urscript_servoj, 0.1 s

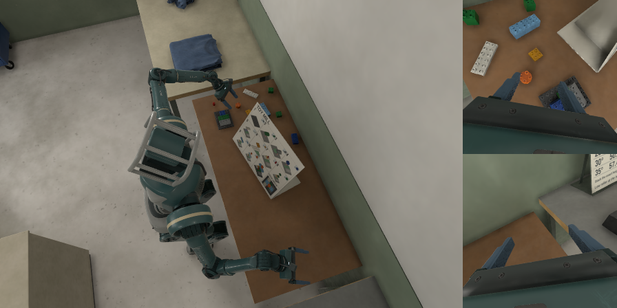R joints 2 27 33 124 -157 76 6, 455 -504 189, 81 -33 -48, -37 -93 1, 110. L joints 27 92 -49 91 -51 44 -65, 439 473 79, 46 -42 -78, -67 -74 0, 76. Torso joints 356. Base. Camera 147 -514 1503, 12 42 -90, 95 -30 -2
servoj([0.0385, 0.4658, 0.5798, 2.1711, -2.7376, 1.3306, 0.0971]) # right
rq_move(0) # right
servoj([0.4700, 1.6002, -0.8488, 1.5854, -0.8914, 0.7744, -1.1286]) # left
rq_move(78) # left
set_torso([0.356])
set_base([0.000, 0.000, 0.0000])

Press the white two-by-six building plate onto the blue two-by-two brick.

servoj([0.4551, 1.6091, -0.8446, 1.6346, -0.9923, 0.6381, -0.8952]) # left
rq_move(66) # left
